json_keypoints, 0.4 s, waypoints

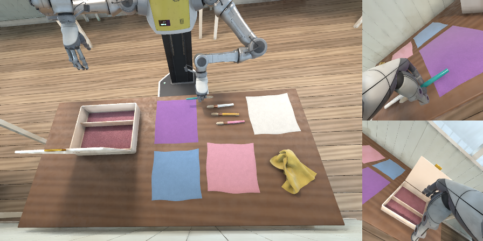R 497 -383 415, 0 0 -100, 100 0 0, 104, tips 9 -10 133, 25 112 135, 7 113 135, -11 113 131. L 523 144 46, 0 0 -100, -100 -4 0, 1, tips 18 -39 122, 19 -64 123, 7 -48 70, -11 -46 62. Base. Camera 1143 103 999, -44 -7 -89, 1 100 -9
{"right": {"points": [497.4, -382.7, 535.4, 435.3, -382.7, 415.5, 559.0, -382.8, 415.3], "thumb": [8.8, -9.9, 133.1], "index": [24.9, 112.2, 134.9], "middle": [6.5, 112.7, 135.4], "ring": [-11.4, 113.1, 131.4]}, "left": {"points": [523.2, 143.9, 166.2, 512.7, 143.9, 46.2, 533.2, 144.7, 46.2], "thumb": [17.8, -39.0, 121.9], "index": [18.8, -63.6, 123.5], "middle": [6.9, -47.8, 69.9], "ring": [-10.9, -45.7, 61.5]}, "base": [0.0, 0.0, 0.000]}

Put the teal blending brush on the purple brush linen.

{"right": {"points": [497.3, -383.2, 535.2, 435.4, -383.1, 415.3, 559.1, -383.2, 415.2]}, "left": {"points": [549.3, 26.1, 165.8, 538.8, 26.2, 45.9, 558.9, 26.4, 45.8], "thumb": [17.7, -43.9, 120.2], "index": [19.6, -58.8, 121.5], "middle": [6.9, -47.9, 69.9]}, "base": [0.1, 0.3, 0.000]}
